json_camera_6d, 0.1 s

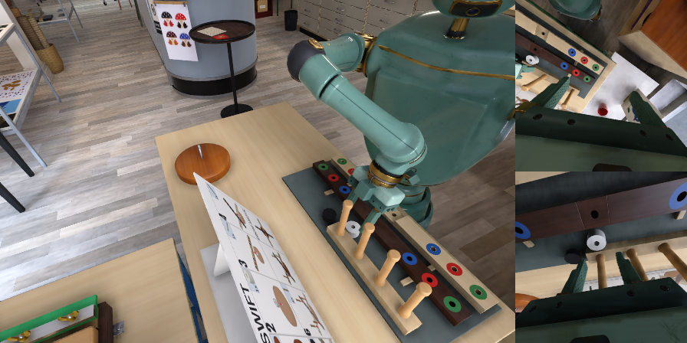R 239 114 661, -26 79 55, 44 60 -66, 53. L 475 68 397, 5 73 69, 69 47 -55, 110. Base. Camera 625, -5 -73 -69
{"right": {"position": [0.239, 0.114, 0.661], "rotation": [0.856, -0.068, 0.512, 0.444, 0.603, -0.663], "gripper": 0.053}, "left": {"position": [0.475, 0.068, 0.397], "rotation": [0.723, -0.502, 0.476, 0.689, 0.470, -0.551], "gripper": 0.110}, "base": [0.000, 0.000, 0.000]}

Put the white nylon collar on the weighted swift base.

{"right": {"position": [0.241, 0.120, 0.671], "rotation": [0.856, -0.068, 0.512, 0.444, 0.603, -0.663], "gripper": 0.053}, "left": {"position": [0.475, 0.069, 0.397], "rotation": [0.723, -0.502, 0.476, 0.689, 0.470, -0.551], "gripper": 0.110}, "base": [0.000, 0.000, 0.000]}
